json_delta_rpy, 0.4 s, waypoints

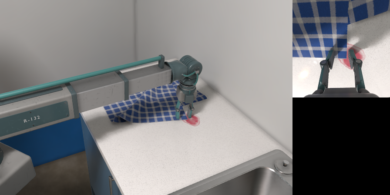R 698 -407 926, -2 3 -100, 62 -78 -3, 38. Base. Camera -268 -745 1726, 72 38 -58, 47 -88 1

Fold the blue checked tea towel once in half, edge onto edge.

{"arm": {"position": {"x": -5.7, "y": 8.0, "z": -1.0}, "rotation": {"roll": 1.0, "pitch": 0.5, "yaw": 0.0}, "grip": 0.17}, "base": {"forward": 0.0, "left": -0.1, "turn_left": 0.0}}
